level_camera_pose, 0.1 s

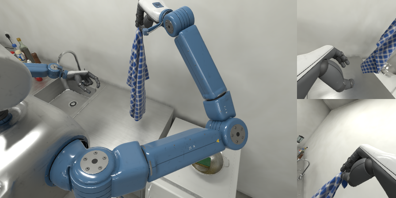R -30 321 805, -32 74 59, -36 -67 65, 0, tips 21 48 175, 33 65 176, 9 66 177, -15 61 80, -31 59 72. L -373 821 888, 66 57 -49, -59 -1 -80, 60, tips 21 -26 177, 34 -107 178, 9 -107 178, -14 -57 94, -30 -56 84. Camera 1149, 2 72 69, 100 -3 0
R493580451468574559464433565000t500500500i500500500m500500500r500500500l500500500 L407705472566557451441499420060t500500500i500500500m500500500r500500500l500500500

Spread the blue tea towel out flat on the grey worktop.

R493580451468574559464432565000t503528489i496489495m498488493r500501500l501500501 L407705472566557451440499420060r500500499
